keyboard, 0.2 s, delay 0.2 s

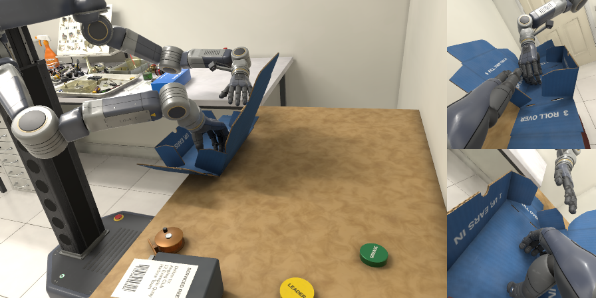R -90 469 871, 12 99 -3, 40 -2 92, 64, tips 14 6 123, 21 86 125, 4 85 125, -13 86 122, -27 88 109. L -17 432 1077, -17 88 -45, -3 46 89, 30, tips 56 -104 75, 27 -143 97, 4 -154 102, -18 -144 97, -40 -123 85. Base. Camera 1246, -6 46 88, 99 12 0

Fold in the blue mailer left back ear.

R> x3 L> a4 f11 x1
